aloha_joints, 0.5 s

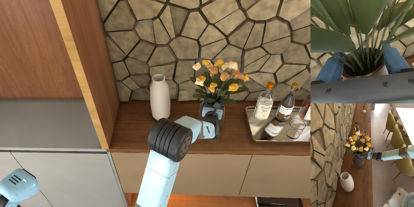R joints -17 28 -2 110 156 52 19, 922 281 1123, 83 55 2, 55 -83 -4, 72. Camera 76 -310 2097, 43 57 -70, 75 -66 -7
[-0.295, 0.484, -0.035, 1.926, 2.731, 0.908, 0.328, 0.77]

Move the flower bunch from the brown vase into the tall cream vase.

[-0.291, 0.437, -0.026, 1.888, 2.701, 0.844, 0.364, 0.74]
